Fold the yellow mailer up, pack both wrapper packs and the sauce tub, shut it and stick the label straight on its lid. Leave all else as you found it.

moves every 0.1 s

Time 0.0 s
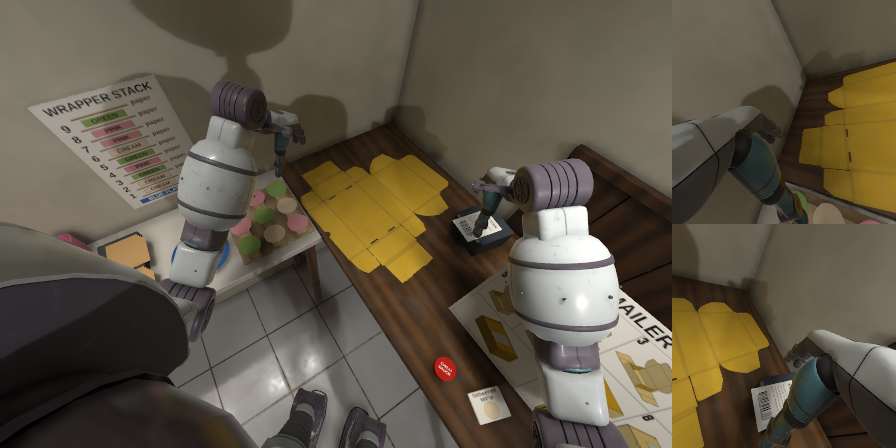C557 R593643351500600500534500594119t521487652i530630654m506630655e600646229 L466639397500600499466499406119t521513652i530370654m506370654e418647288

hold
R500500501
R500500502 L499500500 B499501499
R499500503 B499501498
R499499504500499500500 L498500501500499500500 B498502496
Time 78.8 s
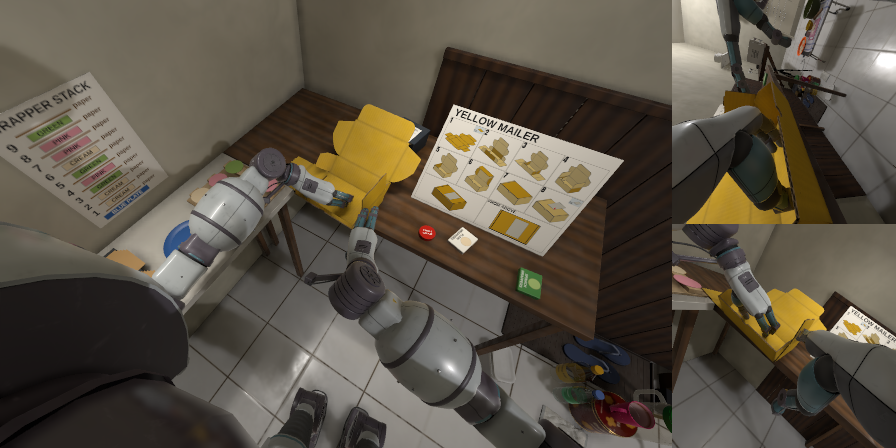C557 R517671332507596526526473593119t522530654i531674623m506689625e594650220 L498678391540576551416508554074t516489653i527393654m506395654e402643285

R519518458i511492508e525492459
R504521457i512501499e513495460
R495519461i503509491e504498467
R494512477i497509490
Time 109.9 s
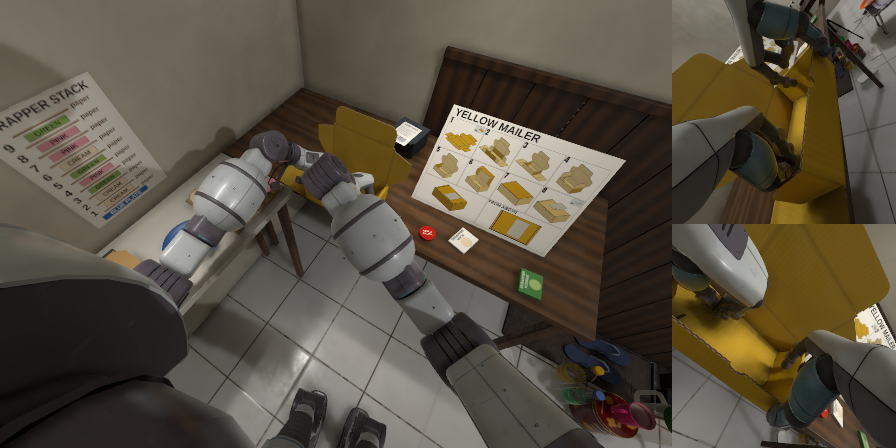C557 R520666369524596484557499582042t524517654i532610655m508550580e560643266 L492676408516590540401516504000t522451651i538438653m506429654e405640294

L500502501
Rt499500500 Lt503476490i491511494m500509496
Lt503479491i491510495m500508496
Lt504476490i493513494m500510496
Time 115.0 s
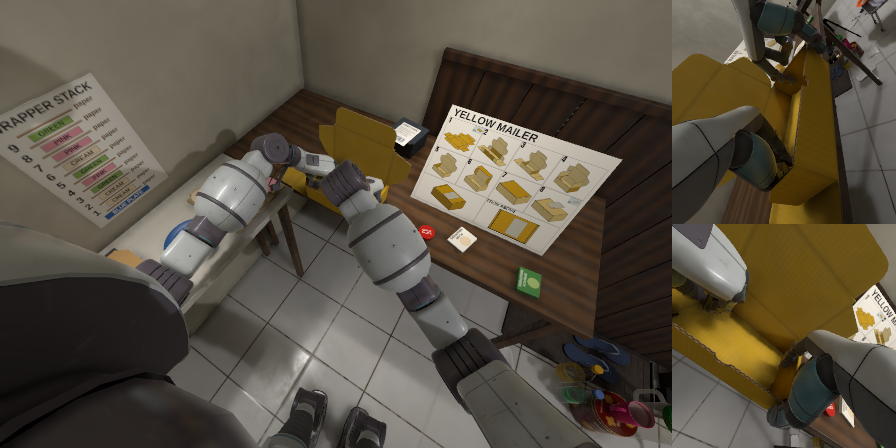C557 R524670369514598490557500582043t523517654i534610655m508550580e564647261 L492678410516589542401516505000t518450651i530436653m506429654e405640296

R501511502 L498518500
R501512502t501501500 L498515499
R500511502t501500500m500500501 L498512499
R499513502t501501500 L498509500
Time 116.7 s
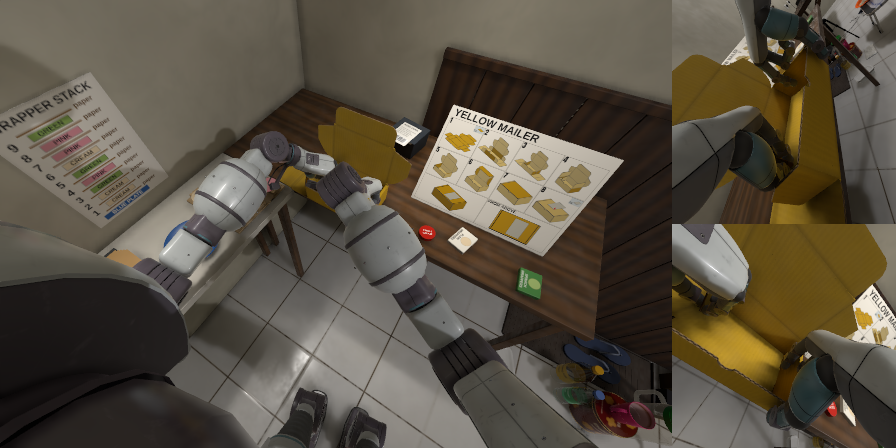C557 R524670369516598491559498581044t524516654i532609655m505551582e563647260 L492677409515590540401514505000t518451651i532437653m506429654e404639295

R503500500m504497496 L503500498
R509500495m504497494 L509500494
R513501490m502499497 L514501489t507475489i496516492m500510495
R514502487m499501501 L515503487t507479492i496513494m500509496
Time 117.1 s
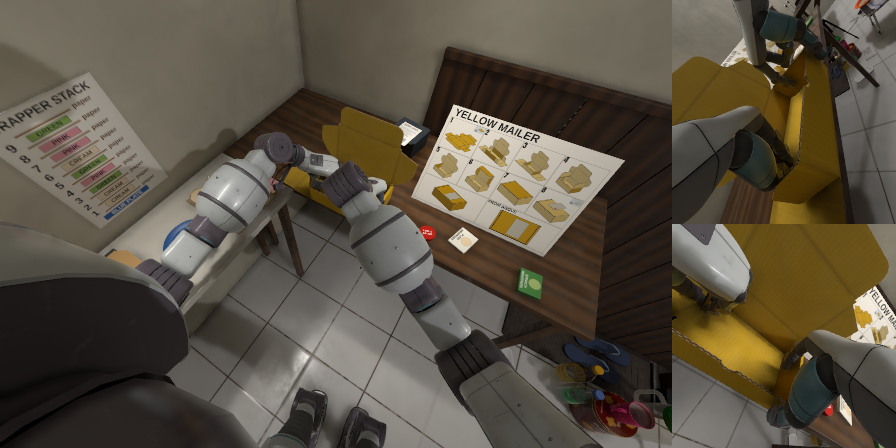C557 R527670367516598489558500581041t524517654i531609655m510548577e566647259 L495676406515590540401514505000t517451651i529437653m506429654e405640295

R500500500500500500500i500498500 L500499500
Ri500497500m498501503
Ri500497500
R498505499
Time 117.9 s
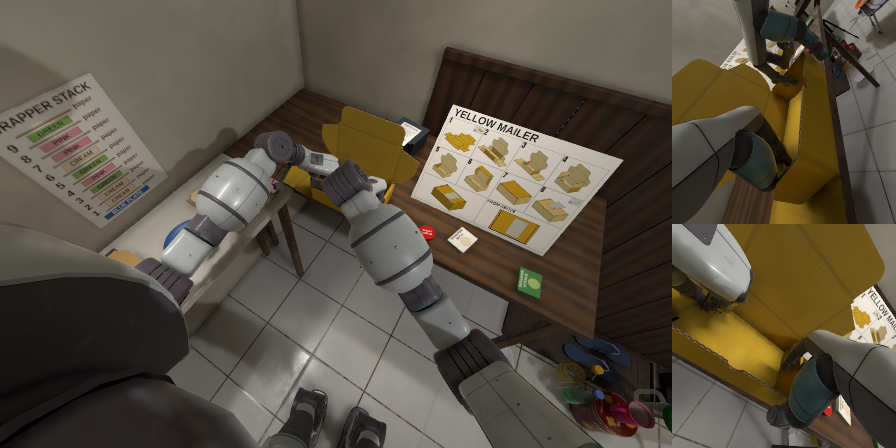C557 R526669368516598489558499581040t524517654i531606655m508550580e565646260 L495676407515590540401514505000t516451651i528437653m505429654e405640295

R499505498500499501500 L499505497
L501504497
R504503495 L505503494
R510502492 L510502491
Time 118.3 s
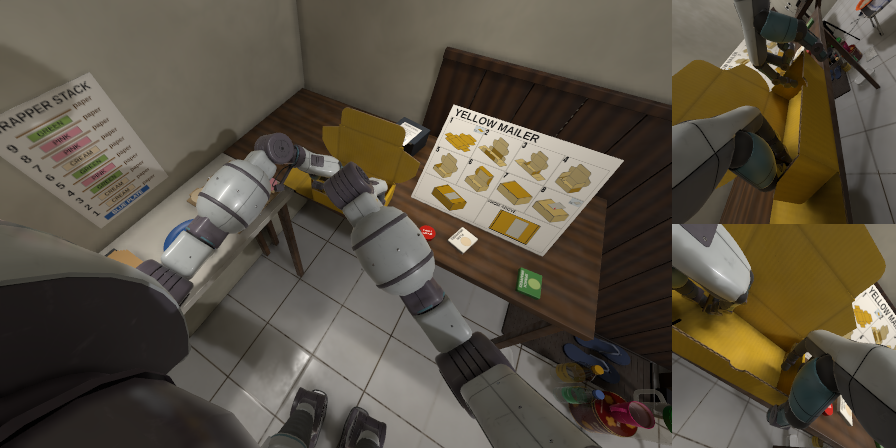C557 R528670367515598490558500582040t524517654i531606655m508550580e566647258 L496676406516590540401515505000t516451651i528437653m505429654e405640294

R514503489 L514503489
R514502488 L515502488
R515502488 L515502488
R514501488e514502490 L514502488
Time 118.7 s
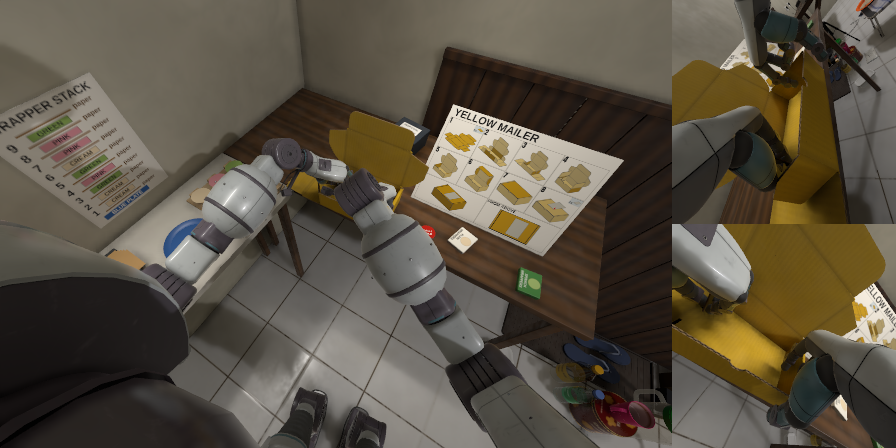C557 R533670362515598490558500582040t524517654i531606655m508550580e570648253 L502676401515590540401515505000t516451651i528437653m505429654e407642293

R514502488 L513502488
R513502487499499500500 L511502487500499500500t508478492m501508497
R512501487499498500500 L509501485500498500500
R510501486499497500500m500501500 L506501482500497500500
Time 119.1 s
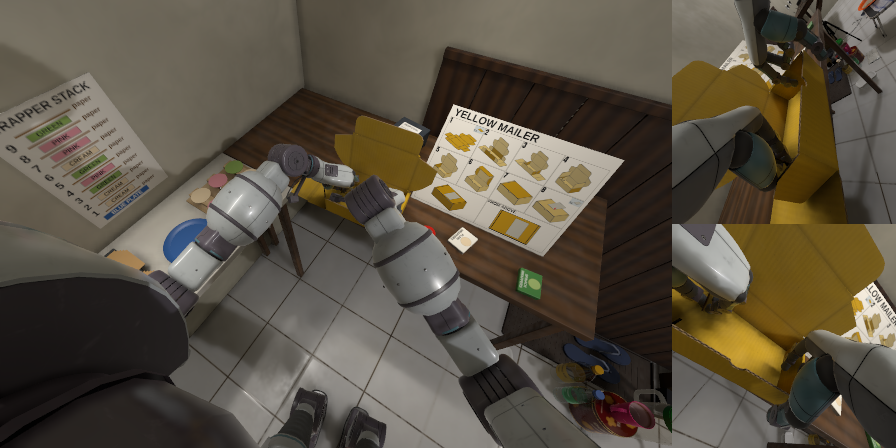C557 R538670357515598490556500583040t524517654i531606655m508550580e576649248 L506676396515590540401514503000t517451652i528437653m506429655e408643289

R506502490500497500500 L503501486500497500500
R503501495 L500501493
Lt508477491i501515493m500508496
Lt507478491i501514493
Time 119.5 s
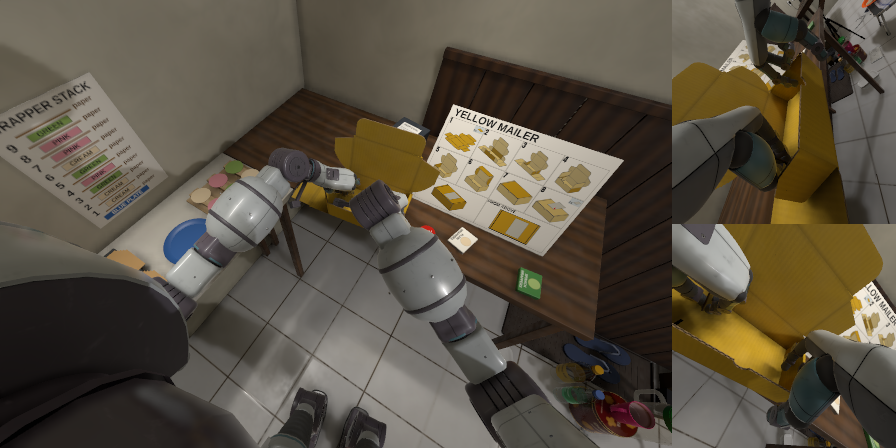C557 R540670355515598490554500584040t524517654i531606655m508550580e579649246 L506676393514590541401515501000t517451652i530437653m506429655e407645286

L500502500i500514494
Li498513494
hold
R500500499 L500501499
R499500499 L499501499
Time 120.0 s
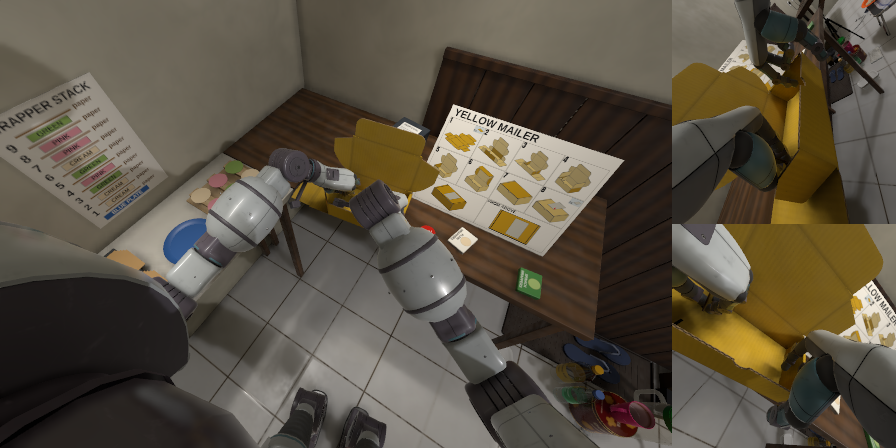C557 R539670355515598490554500584040t524517654i531606655m508550580e579649246 L506677393514590540401515501000t517451651i528436653m505429655e407645286

hold
R500501499 L500501499
hold
hold
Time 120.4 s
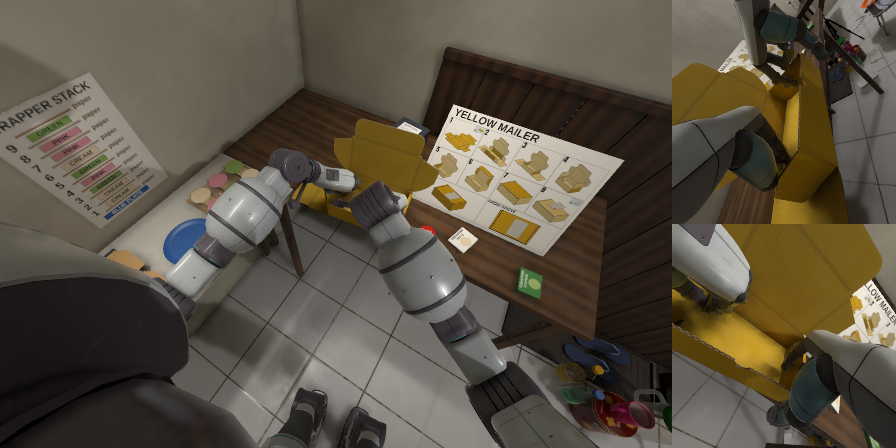C557 R540670355515598490554500584040t524517654i531606655m508550580e579649245 L506677393514590540401515501000t516451651i528436653m505429655e407645286

R497493500
R494485501
R493477503
R493473504e496494517
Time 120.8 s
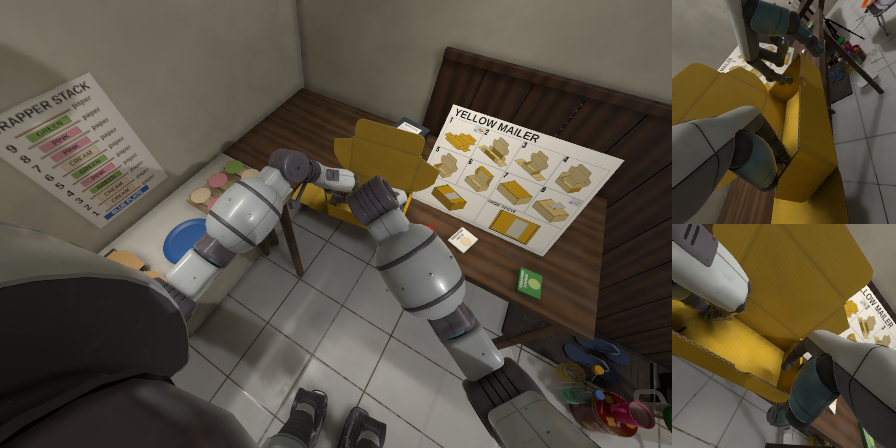C557 R538665355515598490554500584040t524517654i531606655m508550580e577649248 L506677393514590540401515501000t516451651i528436653m505429655e407645286

R493466504e496492522 Le503502498
R493462504e495491524
R495472503
hold
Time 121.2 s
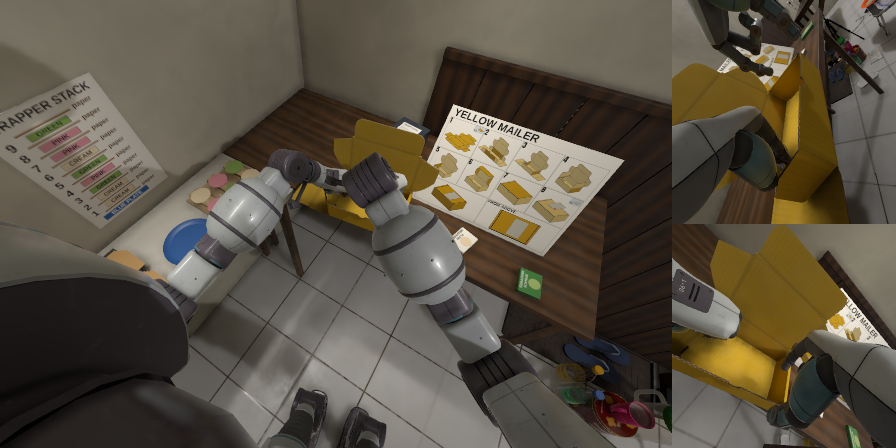C557 R535652356515598491554500584040t524517654i531606655m508550580e576646255 L506677393514590540401515501000t516451651i528436653m505429655e408645285

L499500500
hold
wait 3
R500500501
hold
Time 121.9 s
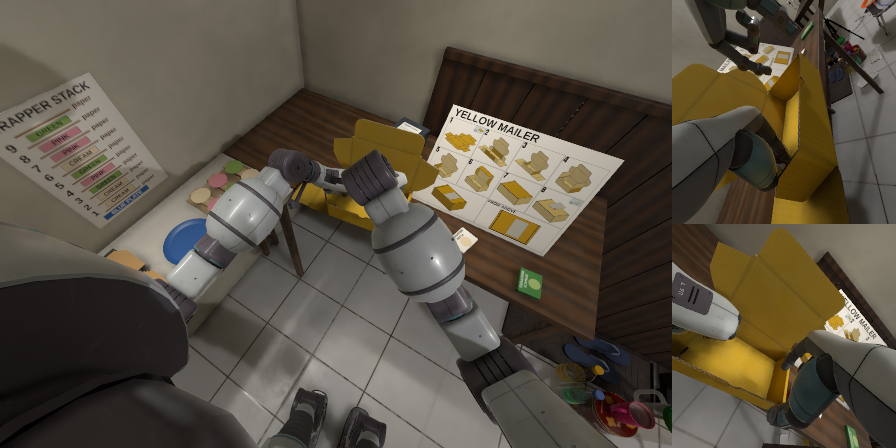C557 R535652356515598490554500584040t524517654i531606655m508550580e576646256 L506677393514590540401515501000t516451651i528436653m505429655e408645286

hold
hold
R498500501500492500500t497501499i499497500m500499539
R496500502500484499500t497504499i499494500m498530574 Lt507479492i501515493m501507497
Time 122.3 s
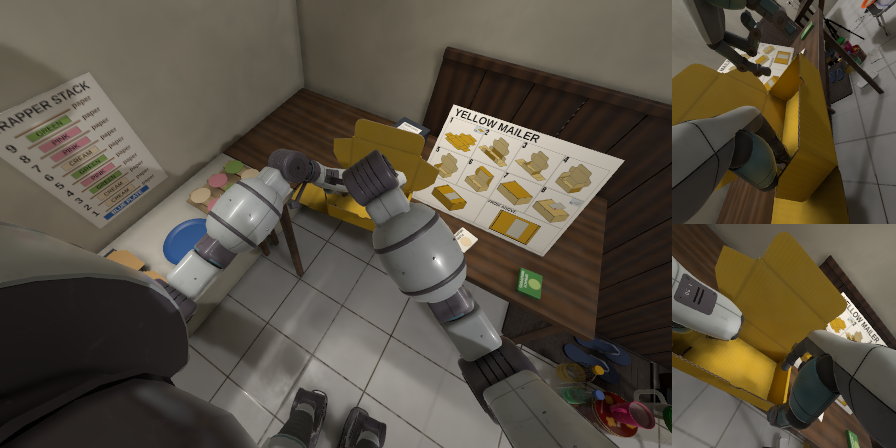C557 R535651357516598491549500587036t523518654i530604655m508545603e576646256 L506677392514590540401515501000t516451651i529436653m505429655e408645285

R496500502500480499500t498508499i499491500m498534566
R496501502500480500500t499510500i500489500
R496501502500480500500t500510500i500489500 Lt505479492i498513494
R496500503501479500500t500509500i500489500e524493495
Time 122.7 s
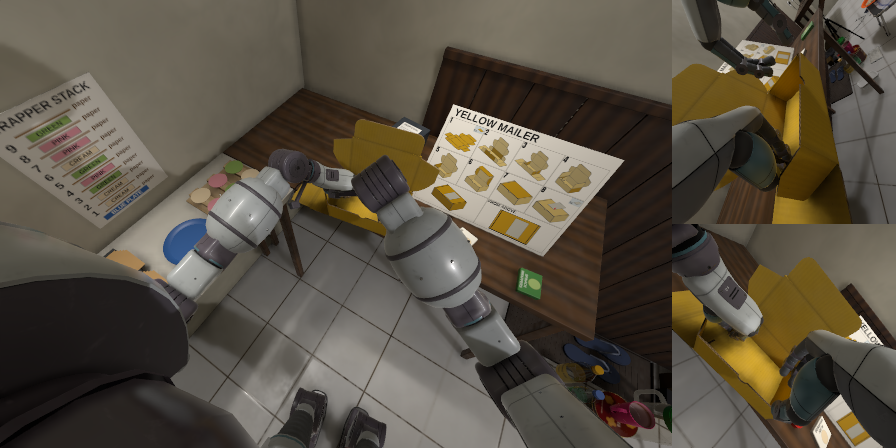C557 R533652358520598496523499597036t521529654i530591655m506580654e584644254 L506677393514590540401515501000t518451652i532437653m506429655e408645285

R497500503501479500500t500503500i500489500
R498500503501479500500t500504500i500494500
R497501502500479501500t500500499
R497500503500479500500t501506499i500497499m500498500
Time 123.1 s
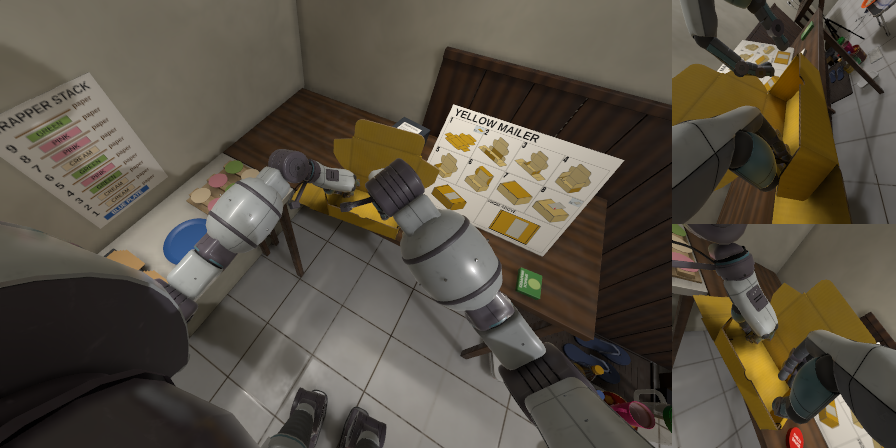C557 R532652360521598503494498600028t521533653i530583655m506581654e593641252 L506677393514590540401515501000t517451652i531437653m506429655e408645286

R498500503500480500500t500501500i500497500m500501500
R498501503500480500500t500502500i500497500m500499500
R499501504500479501500t500508498i500493498m500498499
R499501504500479501500t500501500i500500499m500501500
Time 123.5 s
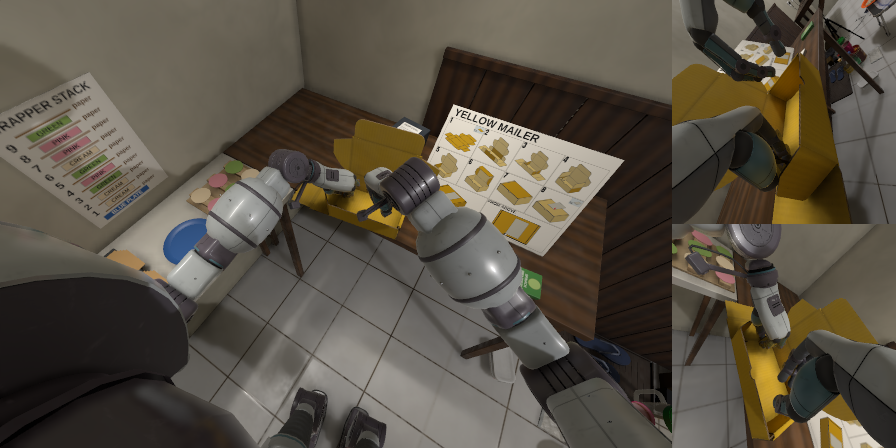C557 R531652361520597509466498594019t522539652i530577654m506579654e601637252 L506677393514590540401515501000t517451652i531437653m506429655e408645286

R500501505501479501500i500502500m500501500
R500501505501479500500t500496501e523484502
R501501505500479500500
R501501506500480500500
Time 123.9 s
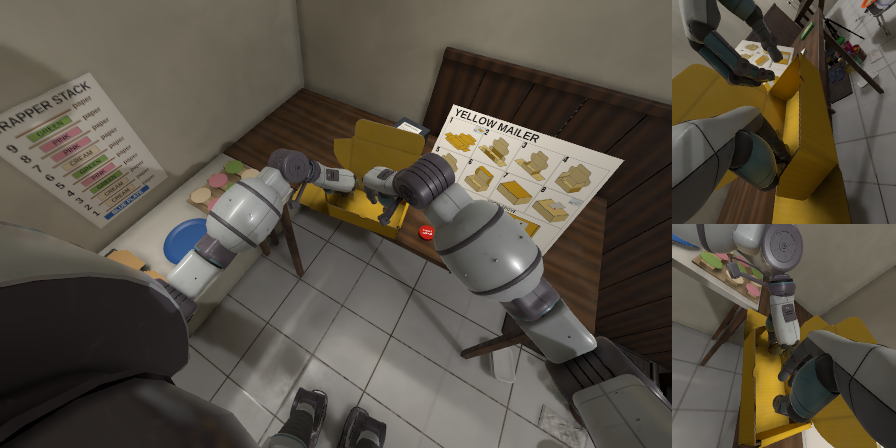C557 R531653363518597515441498581024t522536653i530581654m506580654e610631253 L506677393514590540401515501000t517451652i531437653m506429655e408645286

R502503507500480501500
R502503508500479501500
R504504510500479500500
R505508512500480500500
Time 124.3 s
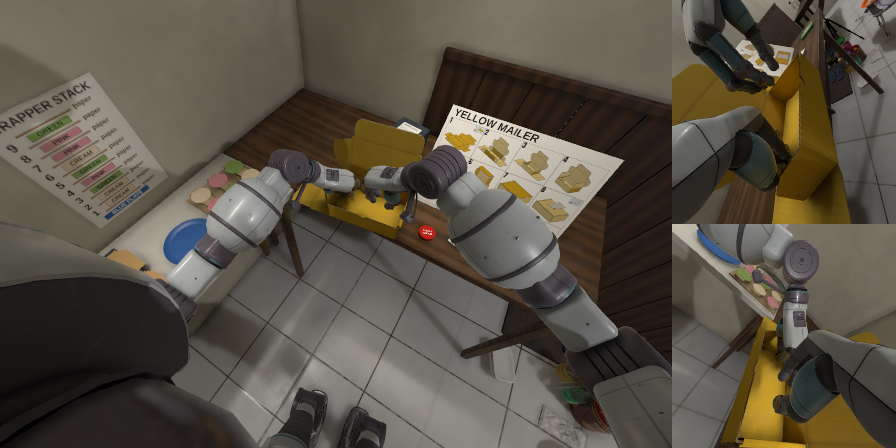C557 R532654367514597520421499561024t522535653i530581654m506580654e616625256 L506677393514590540401515501000t517451652i531437653m506429655e408645286

R508520515500484500500 Lt506479492
R511532517500489501500
R510543512
R507544506500498500500 Lt507477491i498515493
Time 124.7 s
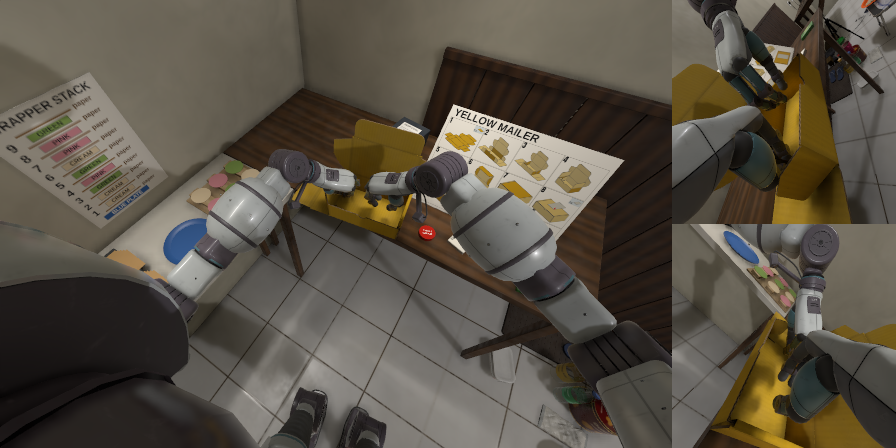C557 R535667372510597521413498550024t522535653i530581654m506580654e616623258 L506677393514590540401515501000t518451652i531437653m506429655e408645286

R502535501 Lt506479492i498514494
R500523500 Lt507477490i497515493
R500516500 Lt507473489i496517492m500509496
R501515499 Lt506479492i498514494m500507497
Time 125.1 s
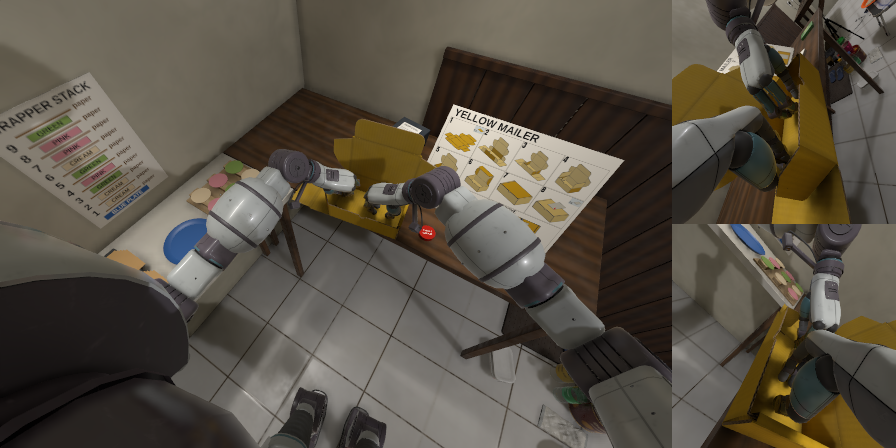C557 R535676373510597522413498549024t522535653i530580654m506580654e615626256 L506677393514590540401515501000t516451651i526437653m506429655e408645286

R501510499 Li501515493
Lt509479492
Ri500502501 Lt508475490i499516492m500508496
Ri501502502 Lt508472487i497518491m500509495
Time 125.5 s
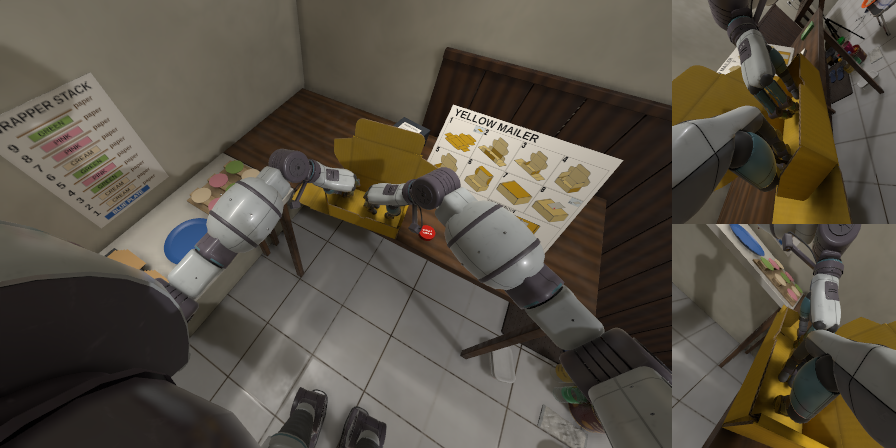C557 R535677373510597523413497549024t521535653i529579653m506580654e614627256 L506677393514590540401515501000t517451651i533438653m506429655e408645286

R502509500499500499500i501503502 Lt509469485i496519490m500511495
hold
hold
R502510499i501505502 L500493501t505484495i498510496m501505498
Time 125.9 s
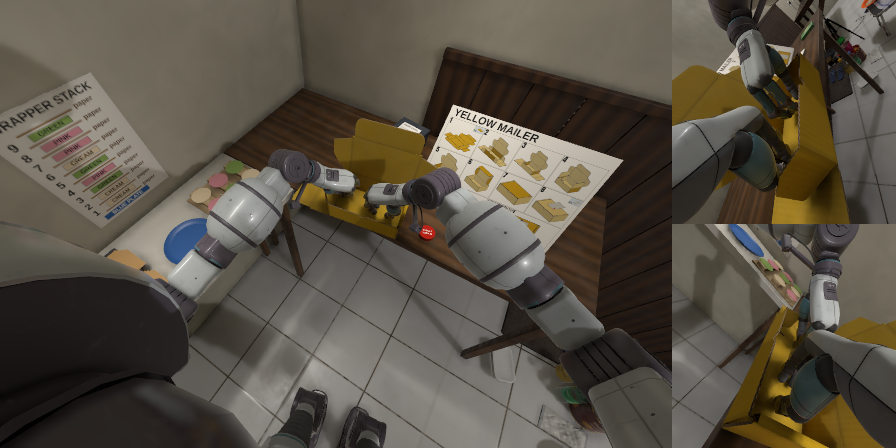C557 R535676373509597523413496549024t521535653i530578654m506580654e614627256 L506677393514590540401515501000t516450651i532438653m505429655e408645286

Rt500500501 L498486501t501500500i501500500m501500500
Ri501506502 L496478502t500501500i501500500
Ri501507502 L493473503i501500499m500499499
L488474501t500500499i500499499
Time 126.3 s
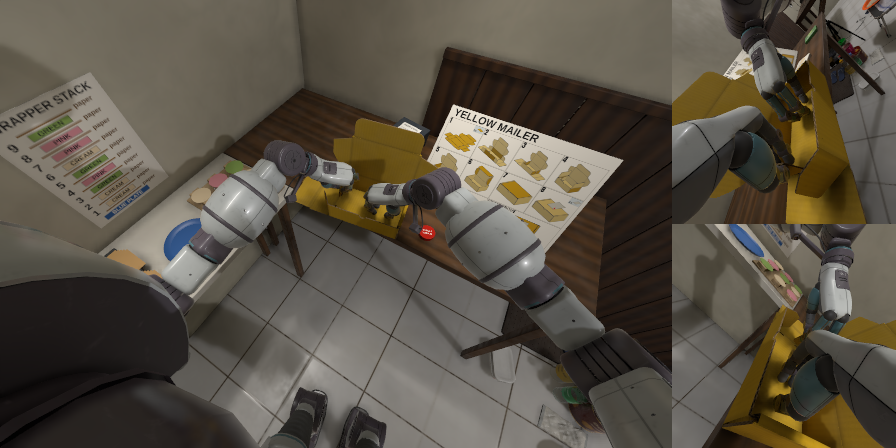C557 R535676373509597523413496549023t521536654i530579654m506580654e614627256 L504669393514590541401515501001t516454652i533437653m506426655e406644288

Ri501507502 L483474500i500498500m499500499
Rt500498500 L474468501499499500500t501503500i501494501m499497499e481491502
Ri501507502 L467467503498497499500t503509501i500487501m500493499
Ri501508502 L471478506495491498500t503513502i499484501m501490500
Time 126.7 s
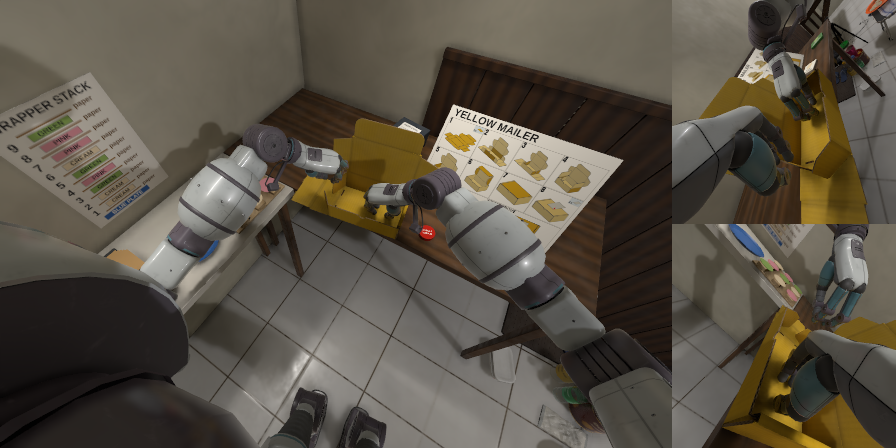C557 R535676373509597523413496549024t521535653i530579655m506580654e615627256 L493656393513591540401515498014t518459652i533428654m505421654e398640288

Rt500498500 L479492508493485497500t503514501i499484501m501490500
L488501508491482497500t502513501i497486501m500490501
Ri501509502 L492502507491481497500i498490500m500493500
L495502506491481497500t501504500i498494500e516511491
